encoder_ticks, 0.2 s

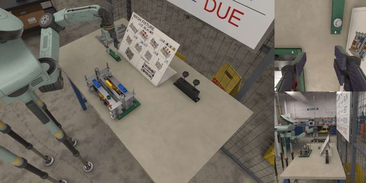R joints -63 105 68 109 -115 -103 38, 644 26 158, -1 -6 -100, 100 -1 -1, 52. Torso joints 610. Base. Camera 175 -773 958, 38 45 -81, 76 -65 0
1329,3247,2817,3292,738,879,2475,52,610,0,0,2048

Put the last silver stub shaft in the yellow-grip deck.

1329,3220,2873,3248,815,887,2547,52,610,0,0,2048
